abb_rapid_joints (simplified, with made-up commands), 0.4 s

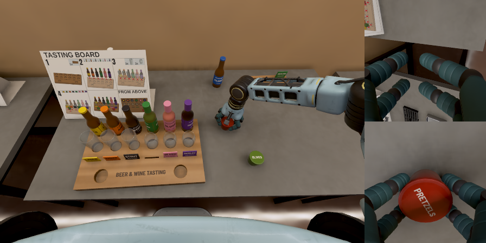R joints 85 35 -118 80 91 -58 -14, 508 -202 853, 0 0 -100, 49 87 0, 34, tips 19 -25 130, 19 26 131, -19 25 131, -19 -25 131. L joints 67 136 -84 123 105 -51 -16, 274 542 1054, 39 0 -92, -92 0 -39, 12, tips 19 1 128, 19 -27 131, -19 -27 131, -19 0 125. Torso joints 780. Base. Head 0 57. Camera 122 1 1467, 54 0 -84, 0 -100 0
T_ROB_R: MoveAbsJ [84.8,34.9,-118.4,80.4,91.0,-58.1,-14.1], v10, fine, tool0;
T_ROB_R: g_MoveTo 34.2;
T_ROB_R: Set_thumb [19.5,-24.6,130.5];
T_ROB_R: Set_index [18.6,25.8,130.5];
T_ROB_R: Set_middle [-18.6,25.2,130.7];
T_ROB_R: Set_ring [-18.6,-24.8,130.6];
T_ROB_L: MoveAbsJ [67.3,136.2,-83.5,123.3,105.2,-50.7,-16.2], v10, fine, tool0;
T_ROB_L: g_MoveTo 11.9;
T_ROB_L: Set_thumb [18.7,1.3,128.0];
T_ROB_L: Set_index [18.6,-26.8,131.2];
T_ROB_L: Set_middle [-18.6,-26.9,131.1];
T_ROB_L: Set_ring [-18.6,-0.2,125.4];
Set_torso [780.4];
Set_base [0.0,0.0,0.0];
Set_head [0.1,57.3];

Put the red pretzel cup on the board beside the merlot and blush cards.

T_ROB_R: MoveAbsJ [89.8,37.6,-117.4,89.8,90.1,-62.3,-12.7], v100, fine, tool0;
T_ROB_R: g_MoveTo 19.7;
T_ROB_R: Set_thumb [18.6,-10.0,125.7];
T_ROB_R: Set_index [18.6,4.2,123.0];
T_ROB_R: Set_middle [-18.6,2.7,122.7];
T_ROB_R: Set_ring [-18.6,-3.0,123.0];
T_ROB_L: MoveAbsJ [67.3,136.3,-83.6,123.3,105.3,-50.7,-16.3], v10, fine, tool0;
T_ROB_L: g_MoveTo 12.5;
T_ROB_L: Set_thumb [17.9,2.0,128.2];
T_ROB_L: Set_index [18.6,-27.2,131.4];
T_ROB_L: Set_middle [-18.6,-27.4,131.4];
T_ROB_L: Set_ring [-18.6,-0.3,125.4];
Set_base [-0.1,0.2,0.0];
Set_head [0.2,57.2];
